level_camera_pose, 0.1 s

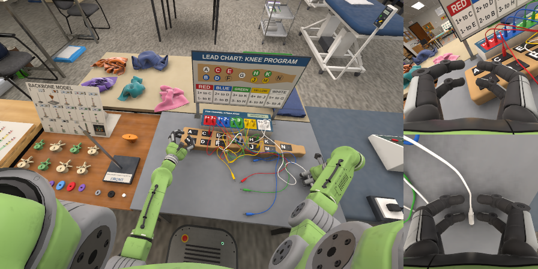R 531 785 267, 0 100 0, 100 0 2, 19, tips 19 -17 131, 18 18 131, -18 18 131, -18 -18 130. L -84 662 461, 30 19 94, 83 43 -35, 19, tips 18 17 130, 18 -18 131, -18 -18 131, -18 18 131. Base. Camera 1543, 0 82 58, 100 0 0
R633696317500600500600500502019t500500500i500500500m500500500r500500500 L479666365530519594583543465019t500500500i500500500m500500500r500500500 B500500500

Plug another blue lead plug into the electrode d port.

R633697317500600500600500502019
